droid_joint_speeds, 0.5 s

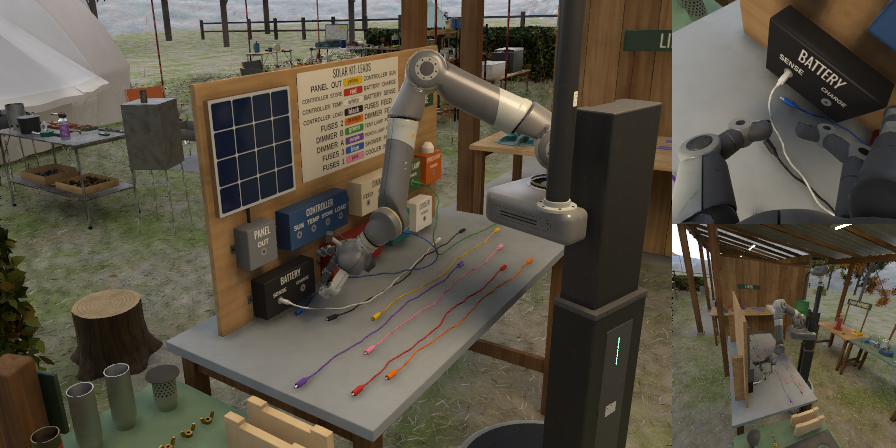R joints -40 56 20 117 41 -48 61, 432 503 104, 52 47 -72, 78 -60 17, 28, tips 0 -27 158, 30 125 157, 0 24 160, -30 124 157. Torso joints 897. Base. Camera -923 1364 851, 78 -53 -33, -57 -82 -4

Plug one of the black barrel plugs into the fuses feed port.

[0.07, -0.08, -0.11, -0.06, -0.40, 0.81, -0.54, 0.82, 0.000, 0.000, 0.000, 0.000, 0.000, 0.000, 0.000, 0.000, 0.000, 0.000, 0.000, 0.000, 0.000, 0.000, 0.000, 0.000]
